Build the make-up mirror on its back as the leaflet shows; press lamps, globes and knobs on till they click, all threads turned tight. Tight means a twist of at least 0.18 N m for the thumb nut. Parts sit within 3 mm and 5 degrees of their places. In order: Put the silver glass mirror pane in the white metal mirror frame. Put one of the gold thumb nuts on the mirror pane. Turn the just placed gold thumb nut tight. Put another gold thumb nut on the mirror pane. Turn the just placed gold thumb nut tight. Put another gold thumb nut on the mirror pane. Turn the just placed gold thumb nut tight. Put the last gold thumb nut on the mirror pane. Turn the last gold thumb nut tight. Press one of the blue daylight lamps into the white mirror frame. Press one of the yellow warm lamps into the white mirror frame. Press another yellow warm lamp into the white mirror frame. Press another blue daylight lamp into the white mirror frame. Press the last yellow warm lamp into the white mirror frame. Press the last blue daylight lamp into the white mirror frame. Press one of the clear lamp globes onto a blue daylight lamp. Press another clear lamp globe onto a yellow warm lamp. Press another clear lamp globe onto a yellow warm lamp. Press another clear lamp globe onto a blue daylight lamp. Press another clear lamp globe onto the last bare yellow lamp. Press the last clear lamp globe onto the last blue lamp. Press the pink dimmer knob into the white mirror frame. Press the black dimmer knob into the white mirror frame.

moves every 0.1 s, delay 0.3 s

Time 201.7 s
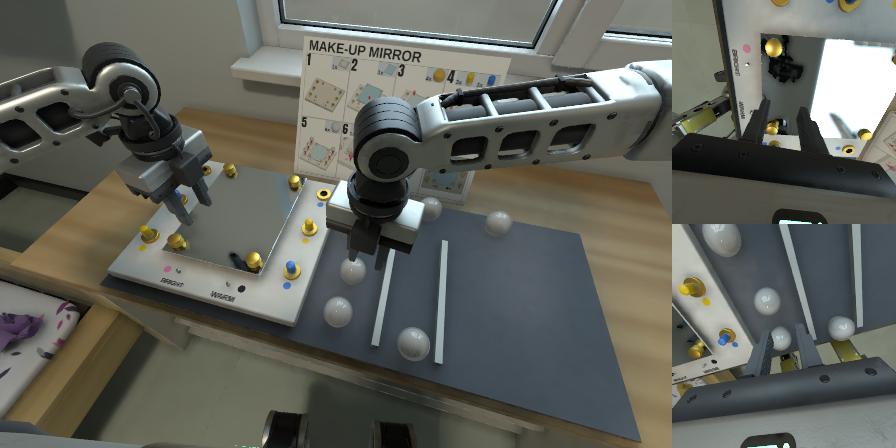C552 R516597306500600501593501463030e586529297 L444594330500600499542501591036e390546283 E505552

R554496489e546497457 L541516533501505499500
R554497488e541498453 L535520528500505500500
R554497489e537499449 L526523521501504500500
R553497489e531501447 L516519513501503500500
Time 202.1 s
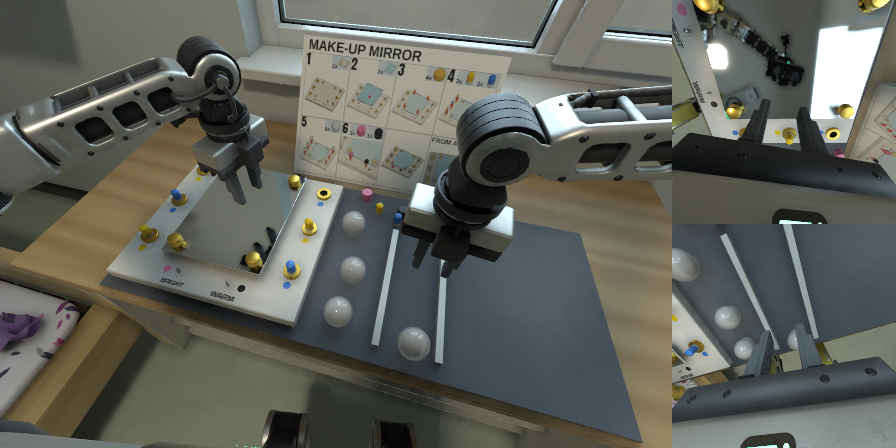C552 R542594301500600500593500463030e612525278 L465599346500600499550501587036e413550300 E505552

R553497488e528504443 L506510505
R554498488e521505442
R554499488
R552499489
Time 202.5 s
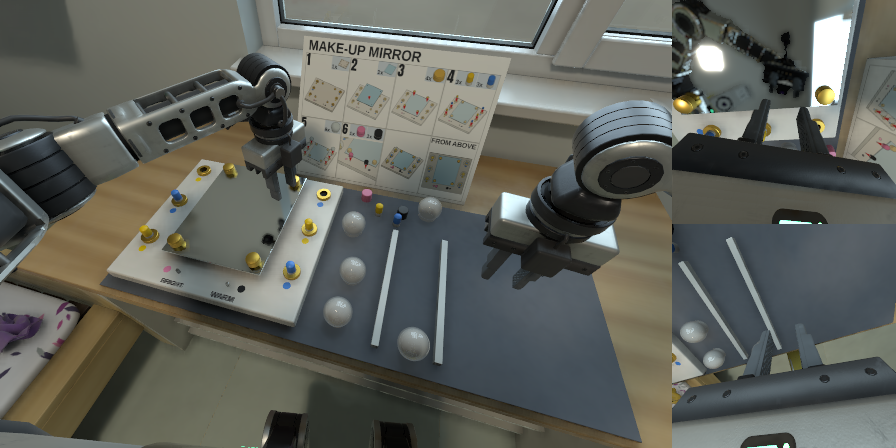C552 R562592297500600500593500463030e624525261 L475607353499600499554501584036e423552304 E505552

R550498490
R545499491
R539500492
R527500494
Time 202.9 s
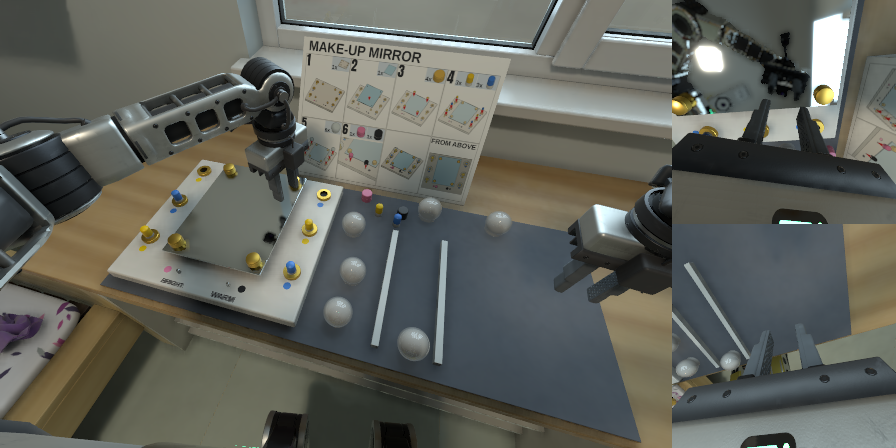C552 R585592291500600500593500463030e631528237 L475608354499600500555501584036e424552304 E505552

R513500497
hold
hold
hold
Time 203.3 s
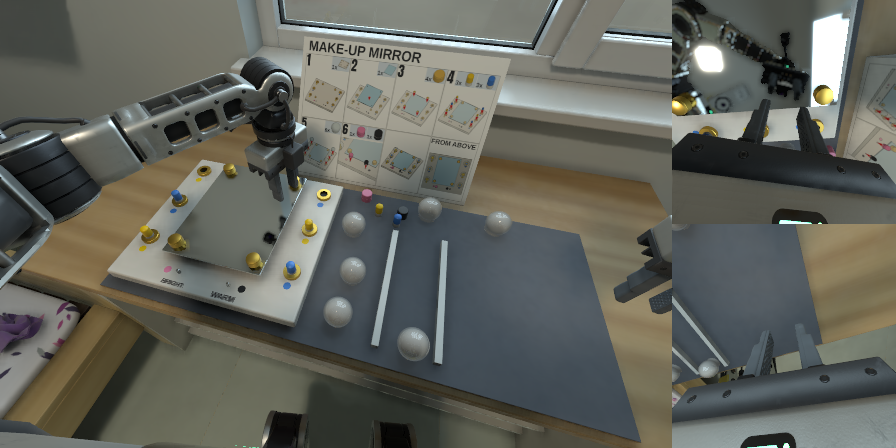C552 R602592288500600500593500463030e631530222 L475608354499600500555501584036e423552304 E505552

B500500496
B500500484
B500500467
L501500500 B500500451
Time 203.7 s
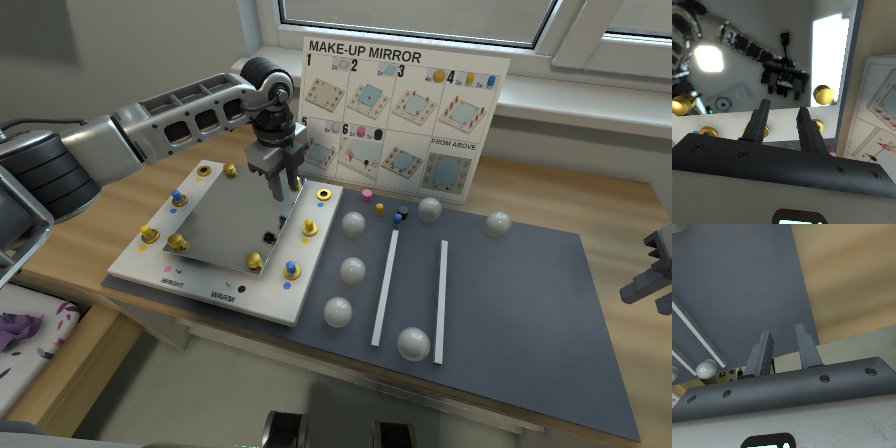C552 R602592288500600500593500463030e631530222 L475608354499600500555501584036e423552304 E505552

R501500499 L502500500 B500500440
B500500434
B500500433
B500500438
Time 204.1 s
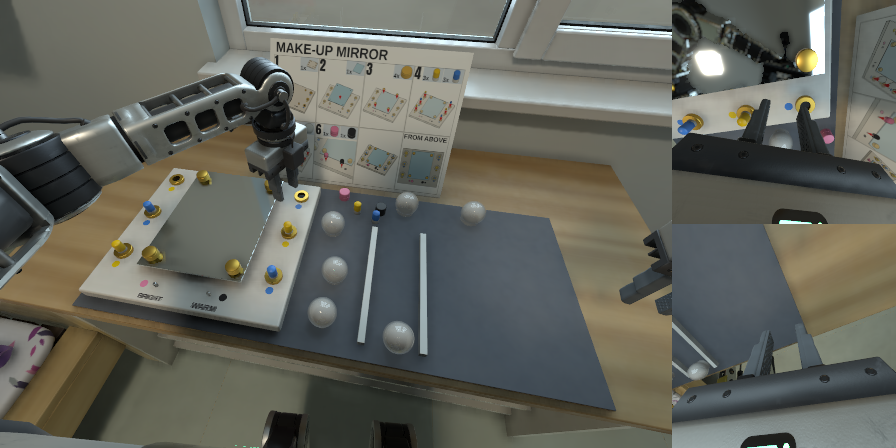C552 R602592288500600500593500463030e631530225 L475608354499600500555501584036e422552302 E505552

B500500447
B500500461
B500500478
R499500501 L499500500
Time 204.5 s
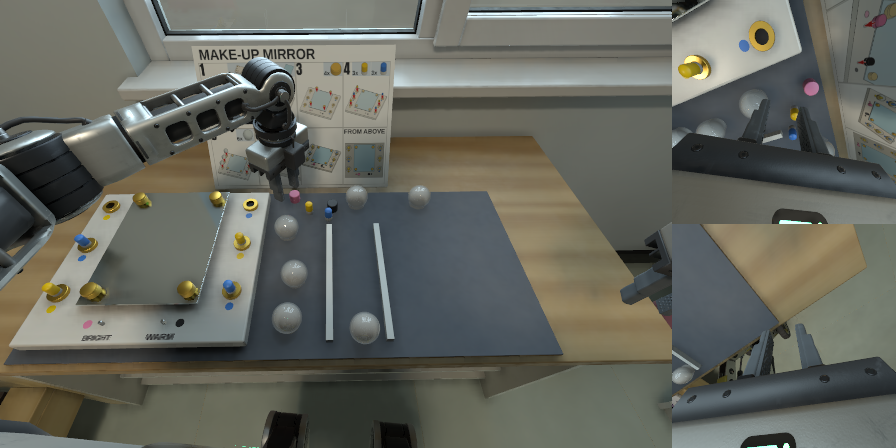C552 R602592288500600500593500463030e631530225 L475608354499600500555501584036e422552302 E505552

L498500500
hold
hold
hold
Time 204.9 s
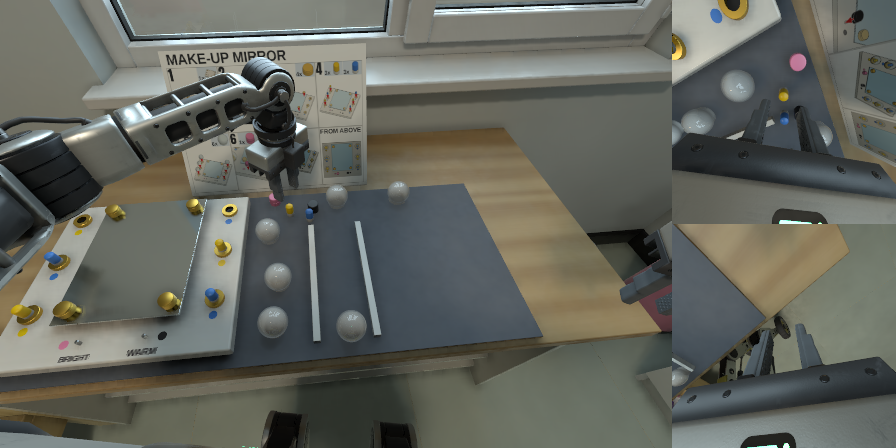C552 R602592288500600500593500463030e631530222 L475608354499600500555501584036e424552304 E505552

L501515500
L501529500
L501530499
L500521500
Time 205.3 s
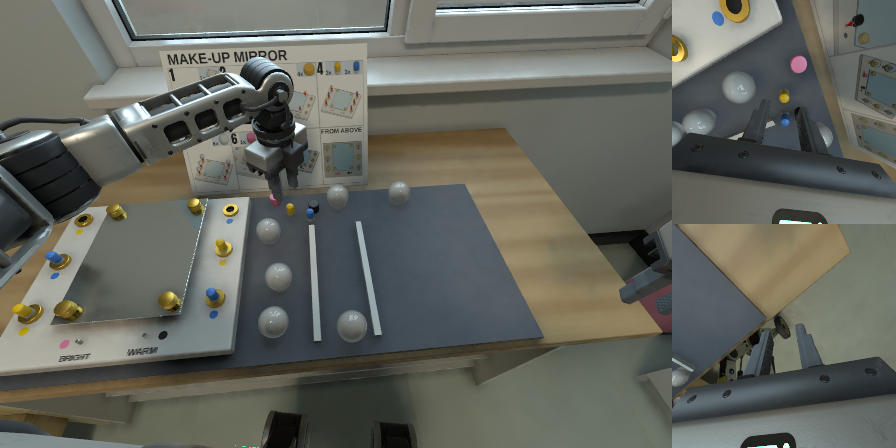C552 R602592288500600500593500463030e631530223 L475610354499600500555501584036e424553304 E505552

L500514500
L500511500
L500506500
L500502500
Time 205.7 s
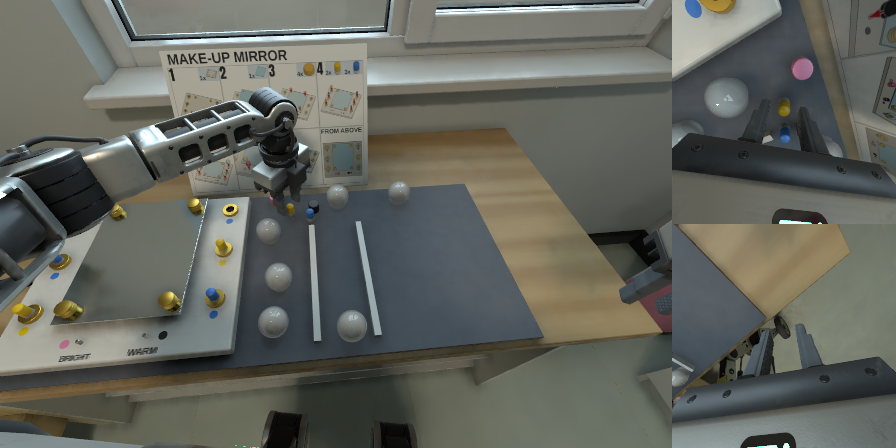C552 R602592288500600500593500463030e631530222 L475620354499600500555501584036e426557303 E505552

hold
hold
L500500500500500500464
hold
hold
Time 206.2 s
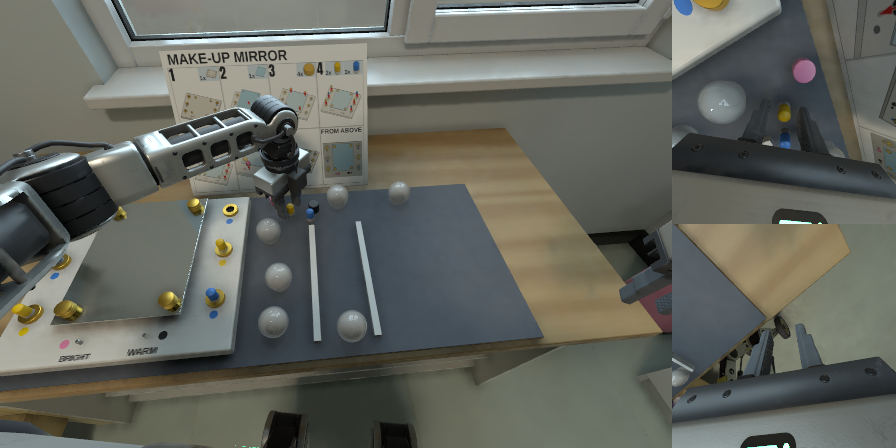C552 R602592288500600500593500463030e631530222 L475622354499600500555501584036e426558302 E505552

hold
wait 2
L500485500
L500471500
L497464500
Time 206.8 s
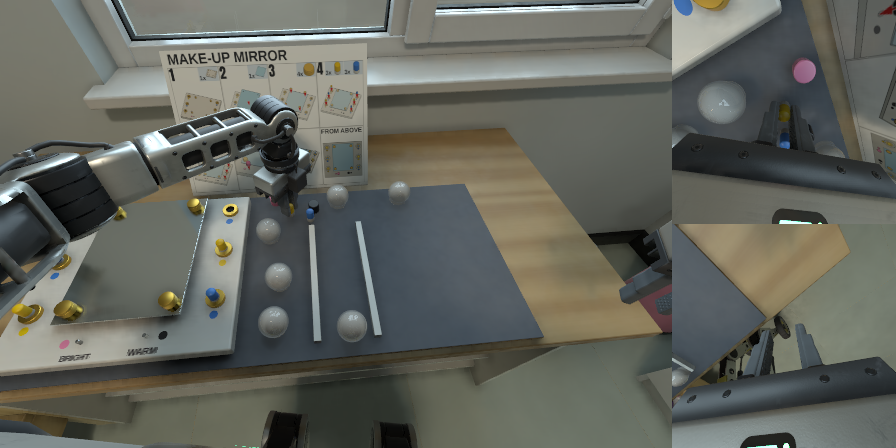C552 R602592288500600500593500463030e631530222 L475622354499600500555501584014e426558302 E505552

L491466499500501500500
L476473498500502500500
L460481496499503500500
L450489495499503500500
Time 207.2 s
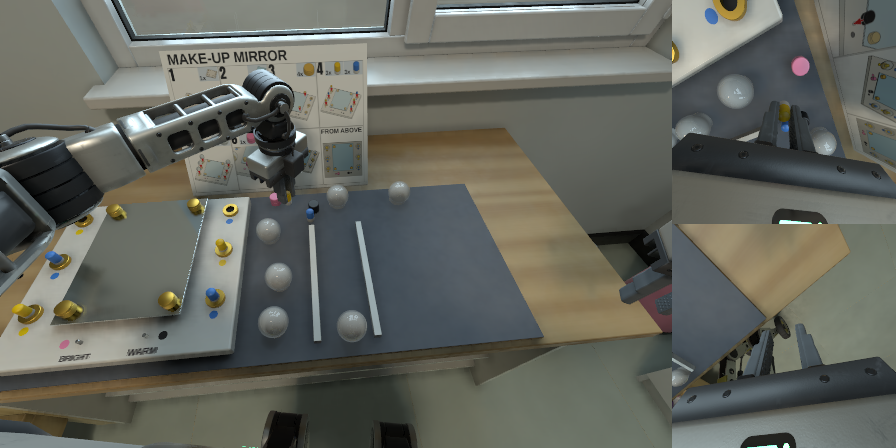C552 R602592288500600500593500463030e631530222 L474608354499600500555500583014e422552303 E505552

L448493495500504500500
L447497495500504500500
L447499495500503500500
L447500495499503500500
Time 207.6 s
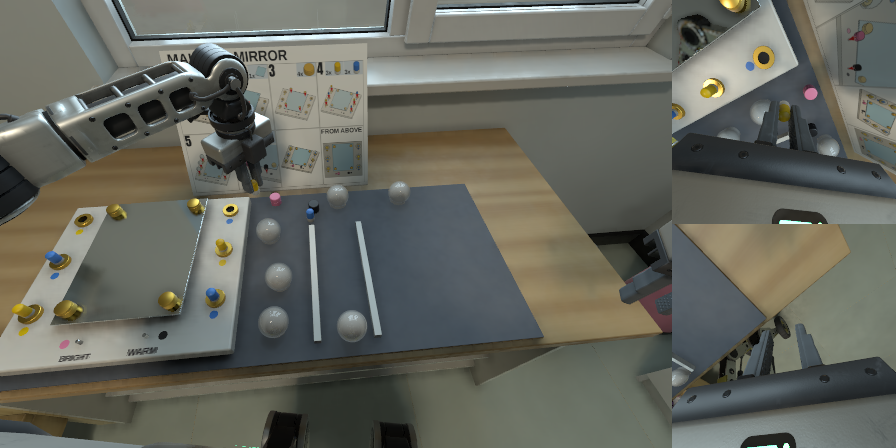C552 R602592288500600500593500463030e631530222 L454602352499600500559500581014e407549297 E505552

L446500495499504500500
L446500495500504500500
L447500494500504501500
L447500494500503501500
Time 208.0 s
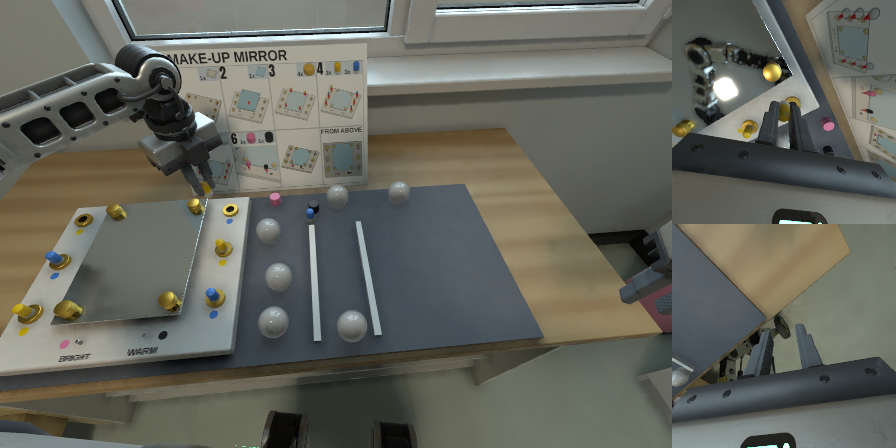C552 R602592288500600500593500463030e631530222 L434602350500600500563501578014e397547290 E505552

L447500495500503500500
L446500495500504500500
L446499495500504500500
L447500495500503500500
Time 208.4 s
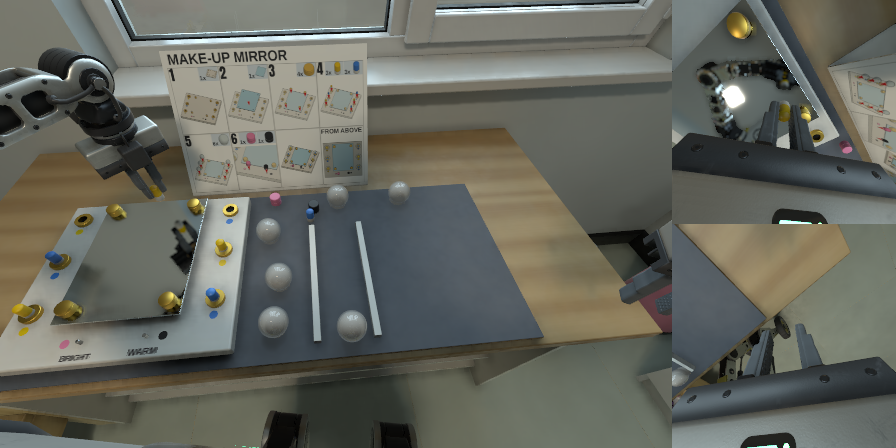C552 R602592288500600500593500463030e631530222 L408602347499600500568501574014e386543278 E505552

L447502495500503501500
L449505495500504501500
L453508495500504500500
L466514496
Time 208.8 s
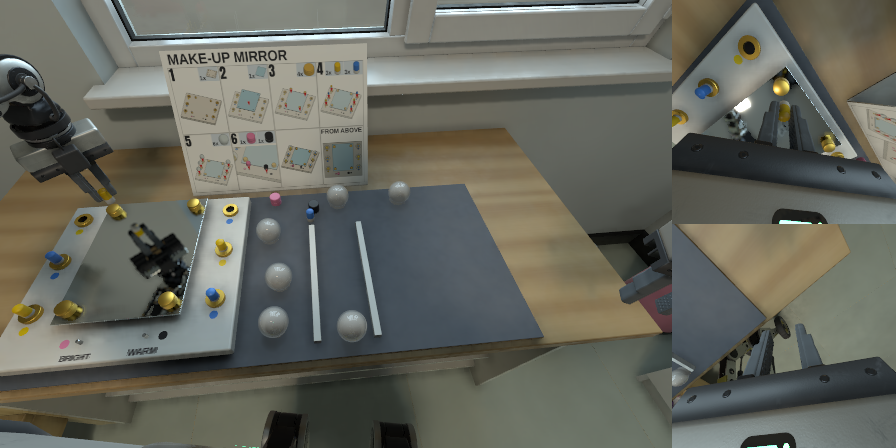C552 R602592288500600500593500463030e631530222 L388602345500600500571501570014e382541274 E505552

L482518498500501501500
L494513500500501501500
hold
hold
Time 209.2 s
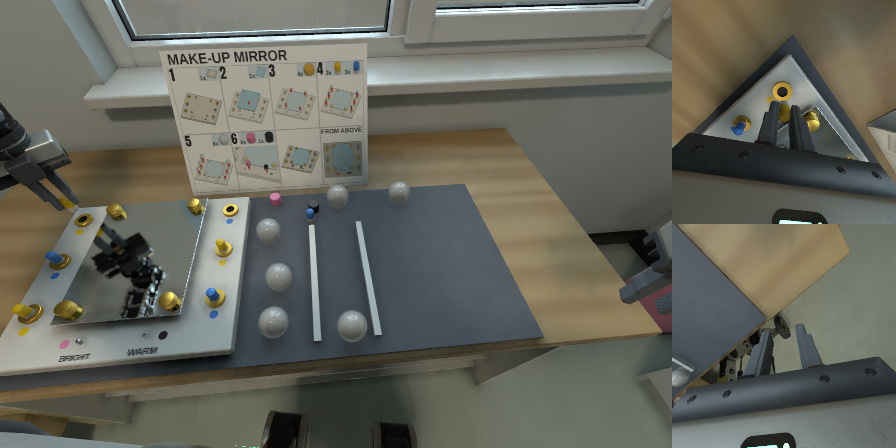C552 R602592288500600500593500463030e631530222 L370606343500600499574501567014e382541272 E505552

hold
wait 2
L499509501
L499517502
L500518501
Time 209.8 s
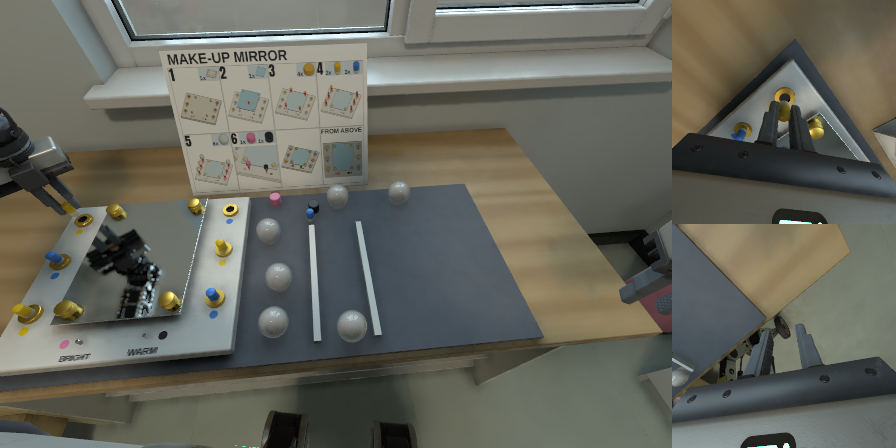C552 R602592288500600500593500463030e631530222 L369609343499600499574501567014e382543273 E505552

L500514500
L500512500
L500512500
L500513500500500499500
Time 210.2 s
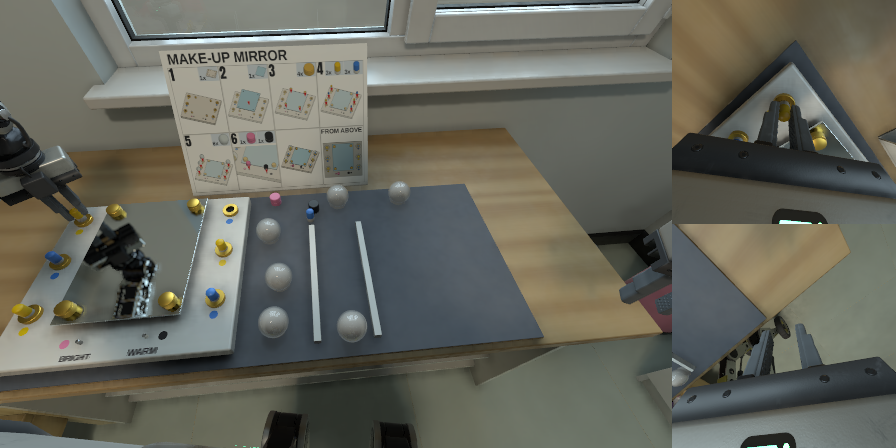C552 R602592288500600500593500463030e631530222 L369615343499600499574501567014e383545274 E505552

hold
hold
L500506499
L500500500
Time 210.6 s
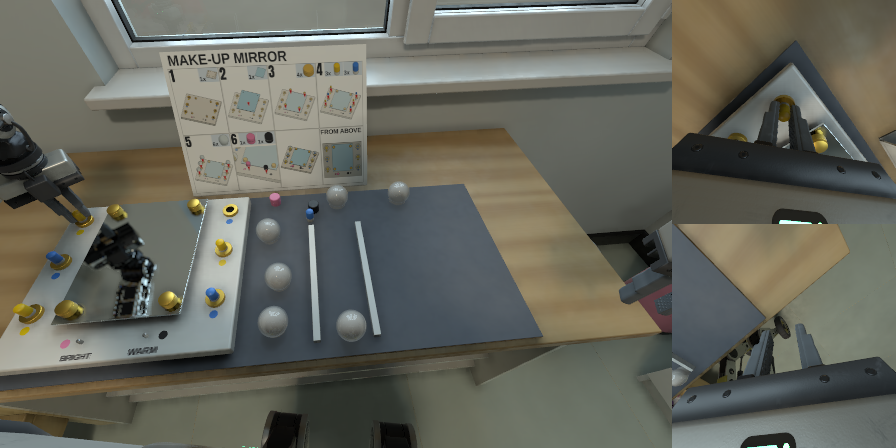C552 R602592288500600500593500463030e631530223 L369615344500600500574500567014e383546275 E505552

L500497500
L500495500
hold
hold
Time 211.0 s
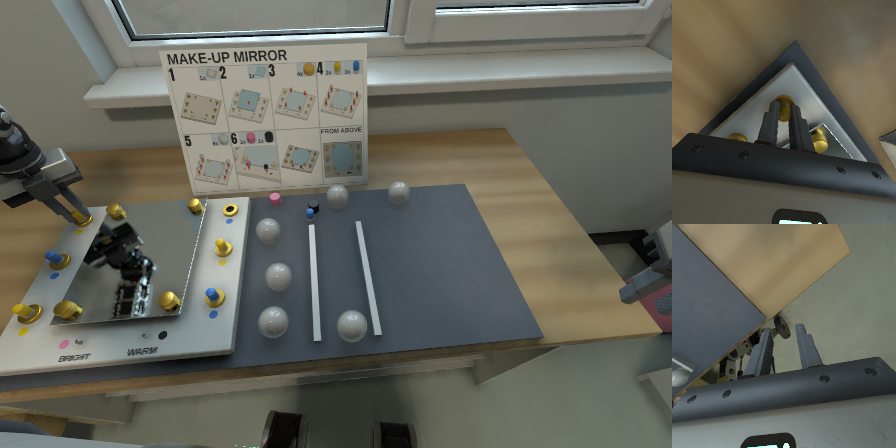C552 R602592288500600500593500463030e631530222 L369615343500600500574500567014e384545274 E505552

L500495500500500500516
hold
hold
hold
L501496500
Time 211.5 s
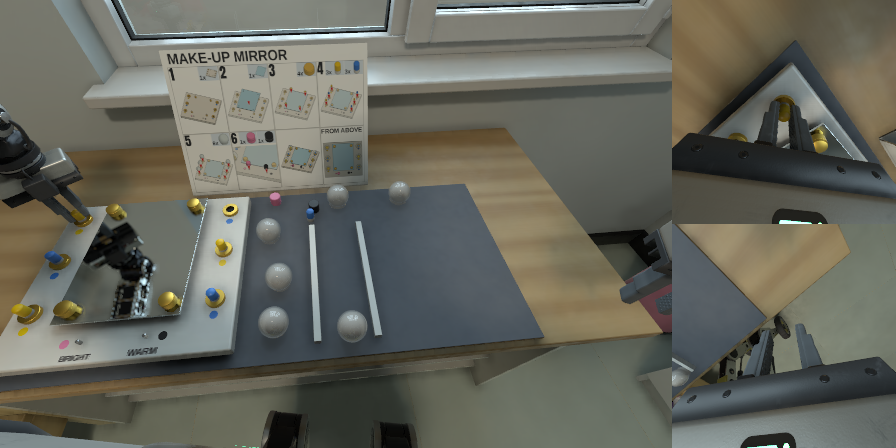C552 R602591288500600500593500463030e631530222 L369614343500600500574500567030e383545274 E505552

L502484499500501500500
L512478500500504500500
L528480501500507500500
L542486503500509500506
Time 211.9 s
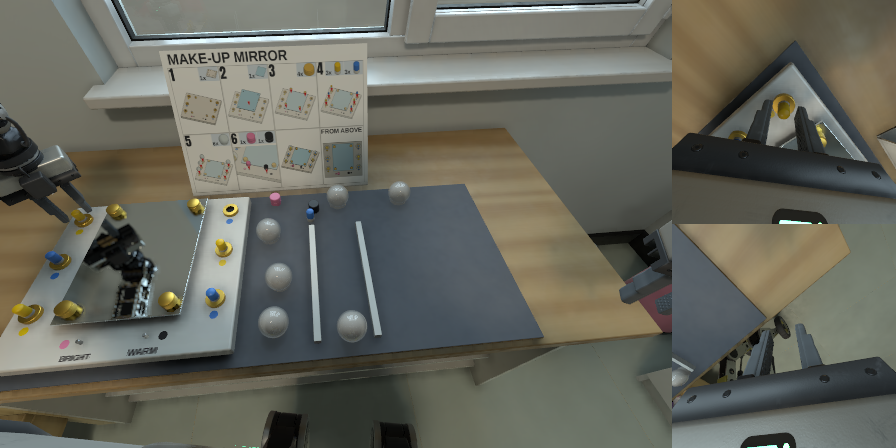C552 R602592288500600500593500463030e631530222 L369613343500600500574500567030e383544274 E505552

L548490503499511500500
L551495503499512500500
L552498503500512500500
L552500502500511500500
